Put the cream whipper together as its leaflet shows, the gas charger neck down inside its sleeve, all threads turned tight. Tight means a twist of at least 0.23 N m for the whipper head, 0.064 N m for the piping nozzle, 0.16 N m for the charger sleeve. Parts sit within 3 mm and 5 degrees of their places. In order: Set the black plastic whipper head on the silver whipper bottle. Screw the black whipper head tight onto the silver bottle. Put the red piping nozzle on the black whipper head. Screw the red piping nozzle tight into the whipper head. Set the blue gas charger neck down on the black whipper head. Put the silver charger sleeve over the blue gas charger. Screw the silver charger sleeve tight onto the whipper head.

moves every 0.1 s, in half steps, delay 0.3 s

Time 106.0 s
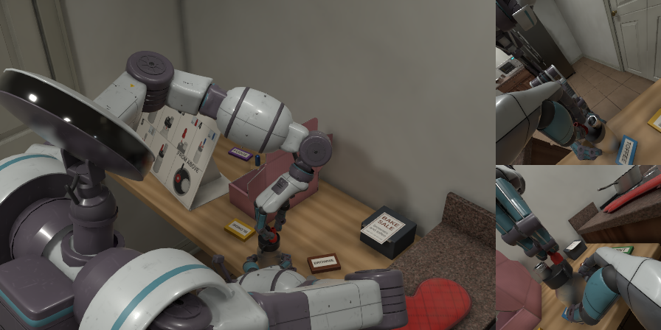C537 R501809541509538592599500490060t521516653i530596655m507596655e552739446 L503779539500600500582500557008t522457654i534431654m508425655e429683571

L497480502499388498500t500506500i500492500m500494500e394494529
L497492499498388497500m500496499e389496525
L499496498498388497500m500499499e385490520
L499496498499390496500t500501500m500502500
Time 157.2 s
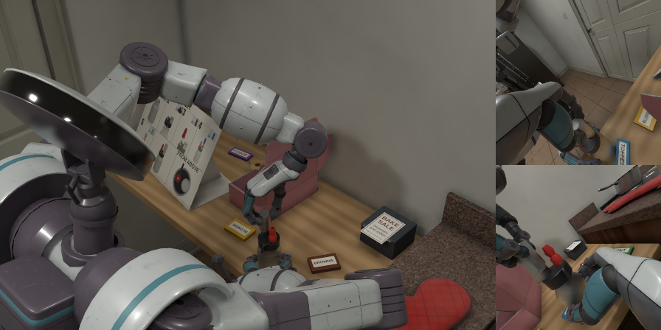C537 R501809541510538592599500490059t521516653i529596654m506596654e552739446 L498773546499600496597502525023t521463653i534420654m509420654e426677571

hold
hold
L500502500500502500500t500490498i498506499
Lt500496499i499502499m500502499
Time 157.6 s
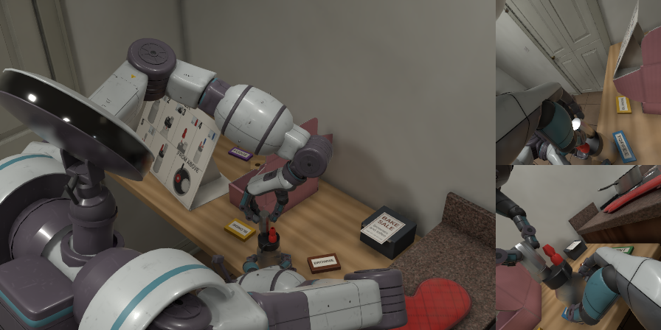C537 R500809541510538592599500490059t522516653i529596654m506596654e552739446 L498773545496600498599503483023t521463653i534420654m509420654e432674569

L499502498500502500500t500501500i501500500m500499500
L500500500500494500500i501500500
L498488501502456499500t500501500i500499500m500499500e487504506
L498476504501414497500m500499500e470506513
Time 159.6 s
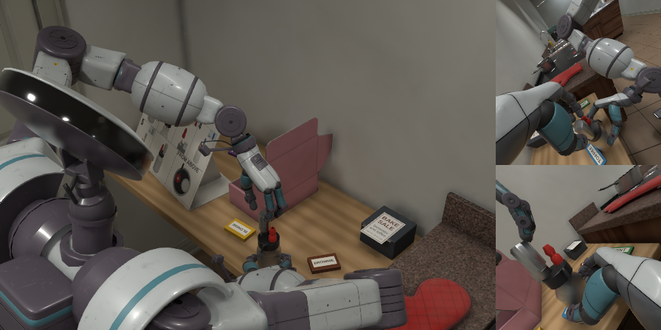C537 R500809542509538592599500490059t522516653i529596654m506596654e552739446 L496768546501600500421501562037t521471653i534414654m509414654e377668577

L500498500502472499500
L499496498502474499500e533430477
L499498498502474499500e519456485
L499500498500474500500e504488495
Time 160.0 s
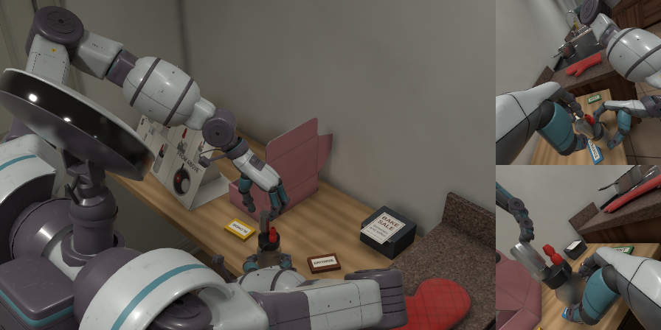C537 R500809542510538592599500490059t522516653i529596654m506596654e552739446 L496768546501600500407501537037t521471653i534414654m509414654e378654574

L499500498500472500500e486514505
L499500498500464500500e459560518
L500500500500450500500
L501500502502442499500
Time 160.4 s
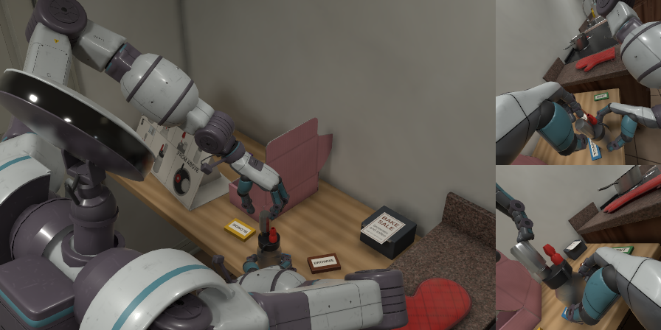C537 R500809541509538592599500490059t522516653i529596654m506595654e552739446 L496768545501600500402501519037t521471653i534414654m509414654e382645571

L503496501503436498500
L503498498501426497500e511552512
L503498498501414497500
L503498498502404499500e578522508
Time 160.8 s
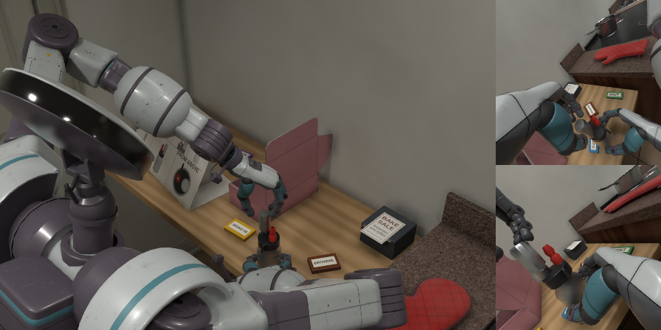C537 R500810542510538592599500490059t522516653i529596654m506596654e552739446 L496768545500600501401500483037t521471653i534414654m509414654e374659575

L504500495502396499500e607512505
L505500497503392501500e629510497
L505502497501390502500e634514491
Rt503535493m501490498 L503506498501388502500e634508484
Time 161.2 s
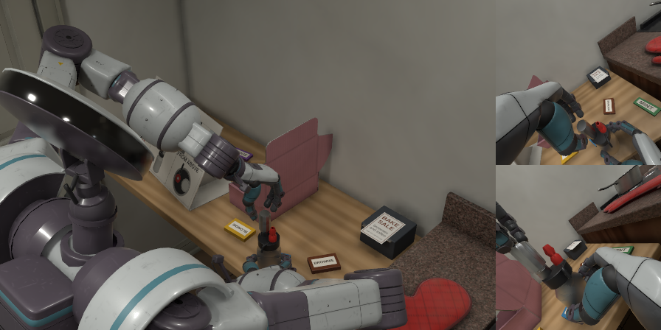C537 R500809542510538592599500490059t522516653i529596654m505596654e552739446 L497767545501600500430500428037t521471653i534414654m509414654e381668577

L502512499499388503500e626514479
L502520499501388504500e610532481
L502526499501390504500e591542481
L502522499501418504500e564524483
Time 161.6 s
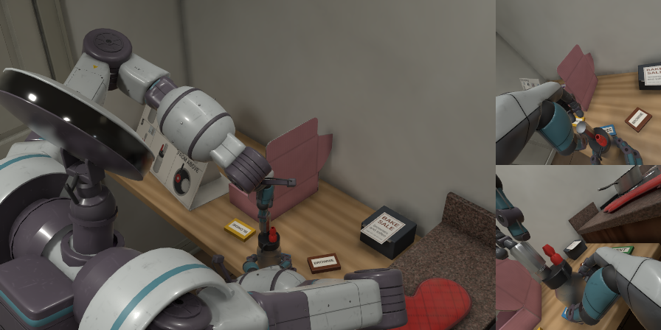C537 R500809542510538592599500490059t522516653i529596654m506596654e552739446 L498768546502600500502499400037t521471653i534414654m509414654e405670576

L501510497499460503500e534504489
L498502497
hold
hold
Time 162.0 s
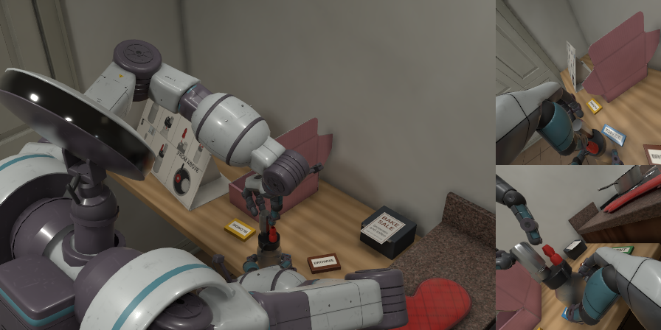C537 R501810542510538592599500490059t522516653i529596655m506596654e552739446 L498772546501600500563500423037t521471653i534414654m509414654e422676573

L500500500
Lt500498500i499502500m500502500
Lt500494500i499505500m500505500
L496500498500502500500t500491500i500508500m500508500
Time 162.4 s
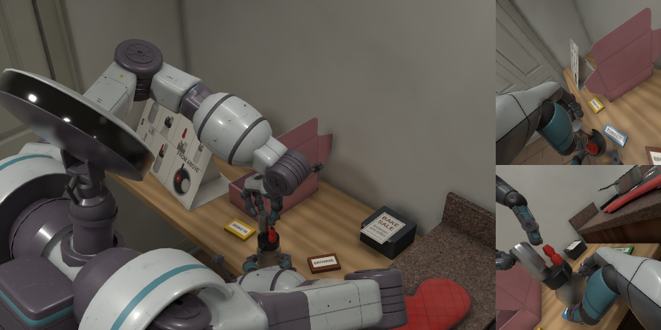C537 R500809541510538592599500490059t521516653i530596655m506596654e552739446 L498772546501600500564500423037t521471653i534414654m509414654e423676572

Lt500489500i500510500m500510500
Lt500499500i500499500m500499500
Lt501494498i499501499m500500499
L500502500500510500500t501489496i499503498m500502497
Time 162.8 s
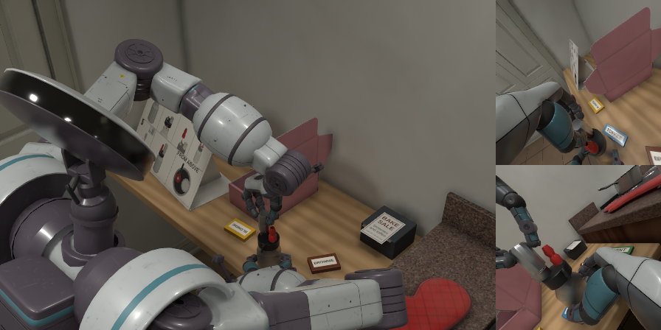C537 R500809542509538592599500490059t521516653i530596655m506596654e552739446 L497772545500600500564500423025t521465653i534419655m509420655e423676572

L500500500501546502500t501488496i499505498m500505497
L500498500501582502500t501487497i499508498m500507498e458468509
L497498499500600500500t500488497
L497498499500604500500e416464516
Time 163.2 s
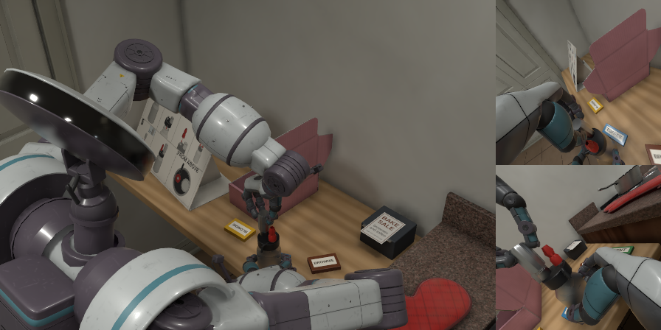C537 R500810542510538592599500490059t521516653i530596655m506596654e552739446 L498773545500600500559500419024t522463653i534419654m509420654e423676572

L496500501500606500500m500505498e402468516
L498500501500608500500
L498500501497608499500e380484512
L496500501497608499500e378484506
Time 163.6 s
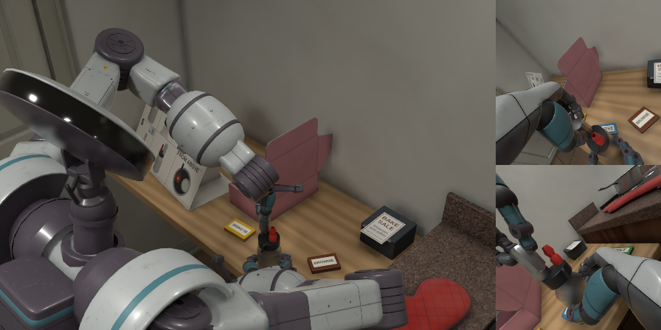C537 R500809541510538592599500490059t521516653i529596655m506596654e552739446 L498773545499600500492500400023t522464653i534420654m509421654e412669574

L496502501497608499500e389482501
L496502501497606499500e413472494
L498502501497596499500e452454489
L498502501496588498500e498424479
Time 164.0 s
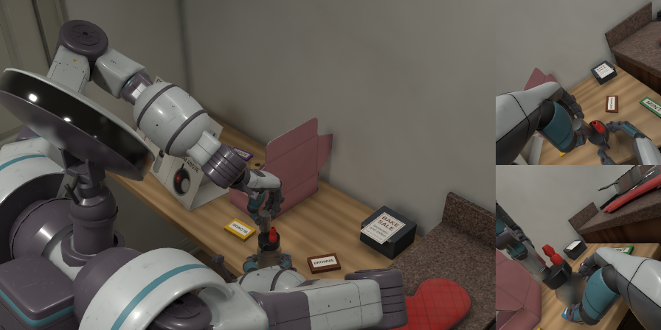C537 R500809541509538592599500490059t521516653i529596654m506596654e552739446 L497773545498600501425499434023t522463653i534420654m509421654e390664577

L499502503497572499500e529416475
L501500504497550499500e533442480
L502500503497534499500e520476491
L498502501498528501500e511494498
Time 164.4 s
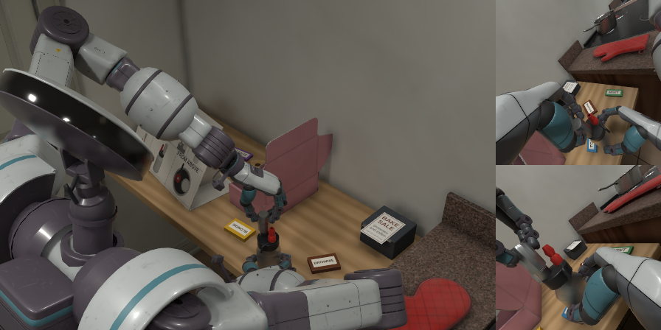C537 R500809541510538592599500490059t521516653i530596655m506596654e552739446 L497773545499600501400499495023t522463653i534420654m509421653e381654574

L498500501498526501500e499508503
L500502500498526501500
L502502499498528501500
L499502498498530501500e454588524
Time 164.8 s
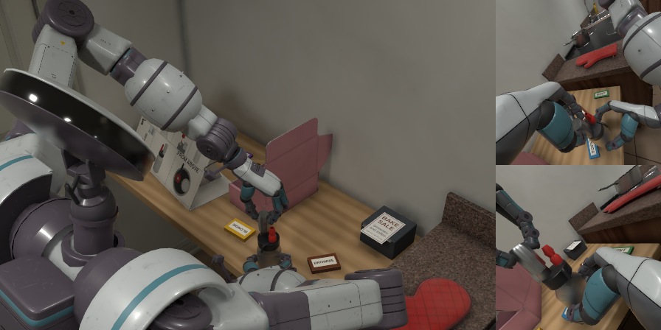C537 R500809541510538592599500490059t521516653i530596655m506596654e552739446 L497773545500600501402500520023t522463653i534420654m509421654e385647572

L497502499498538501500e454604524
L496502501498546501500
L498502501498550501500
L500502500500554500500
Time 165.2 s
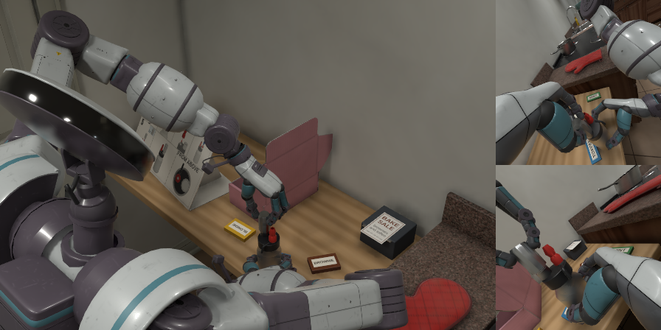C537 R500809541510538592599500490059t521516653i530596655m506596654e552739446 L497773545500600500408499540023t522463653i534420654m509421653e380658575

L502502499500568500500e532550507
L500502500498584501500
L502502499499596503500e584534503
Rt506535493 L503502501499602503500
